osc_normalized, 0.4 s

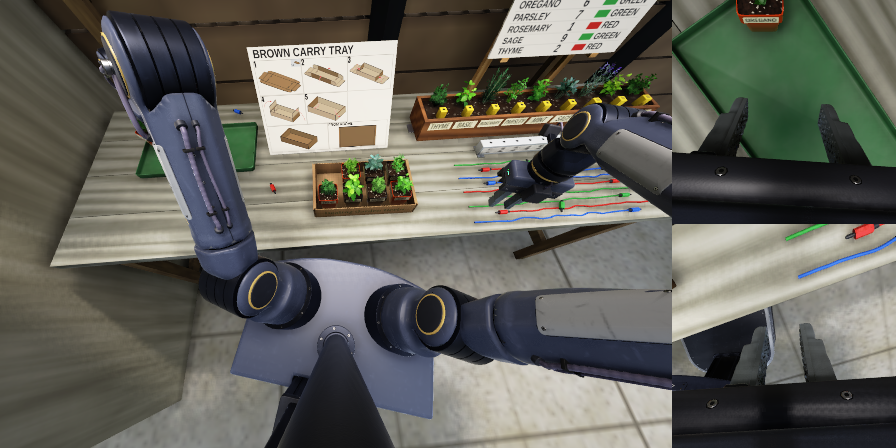R 359 -336 163, 0 0 -100, 0 -100 0, 26. L 460 598 150, 18 39 -90, 91 -42 0, 61. Base. Camera 29 11 642, 38 7 -92, 18 -98 0

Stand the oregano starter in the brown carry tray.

[0.000, 0.005, 0.002, 0.000, 0.000, 0.000, 0.52, 0.002, 0.374, -0.014, 0.002, 0.008, 0.141, -0.11, 0.000, 0.000, 0.000]
